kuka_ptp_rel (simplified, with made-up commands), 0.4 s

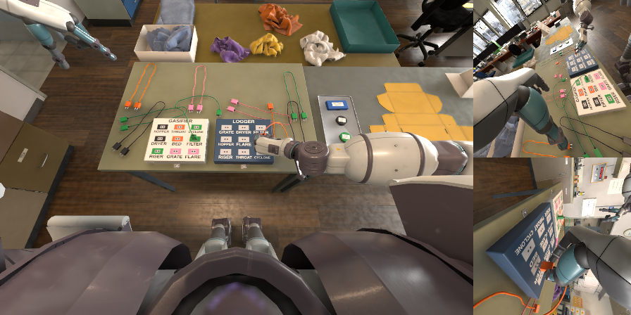R joints 62 66 -106 137 -24 -36 18, 426 -116 91, 78 1 -63, 0 100 2, 9, tips 23 37 154, 23 77 155, 9 56 78. L joints 91 81 -79 98 121 -74 -62, 560 468 348, 0 0 -100, -26 97 0, 85, tips 22 14 152, 22 -129 153, 8 -54 93. Torso joints 562. Base. Head 0 69. Camera 93 0 696, 36 0 -93, 0 -100 0

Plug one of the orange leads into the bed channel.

R: PTP_REL {A1 -0.72, A2 -0.23, A3 0.20, A4 -0.61, A5 -0.86, A6 0.22, A7 0.46}
R: GRIP(0.0)
L: GRIP(85.3)
